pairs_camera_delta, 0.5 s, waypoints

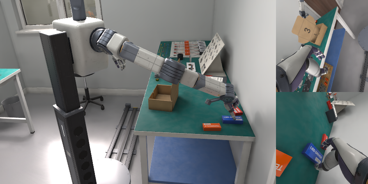R 525 120 1300, 47 82 33, 15 -45 88, 65, tips 15 7 125, 24 87 126, 6 87 125, -10 41 67, -21 39 59. L -132 -184 1744, 25 78 57, -66 -30 69, 36, tips 15 -21 125, 24 -72 126, 6 -73 126, -10 -40 67, -22 -39 60. Base. Camera 764, -6 -90 -44

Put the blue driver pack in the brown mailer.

R: position x=+2 y=+29 z=+14 rotation rx=+0.0 ry=-0.4 rz=-0.2 grip=+1 thumb thumb_x=+0 thumb_y=+0 thumb_z=+0 index index_x=+0 index_y=+0 index_z=+0 middle middle_x=+0 middle_y=+0 middle_z=+0 ring ring_x=+0 ring_y=+0 ring_z=+0 little little_x=+1 little_y=+0 little_z=+0 | L: position x=+0 y=+0 z=+0 grip=+1 thumb thumb_x=+0 thumb_y=+1 thumb_z=+0 index index_x=+0 index_y=+0 index_z=+0 middle middle_x=+0 middle_y=+0 middle_z=+0 ring ring_x=+0 ring_y=+0 ring_z=+1 little little_x=+1 little_y=-1 little_z=+0 | base forward=+0 left=+0 turn_left=+0.0
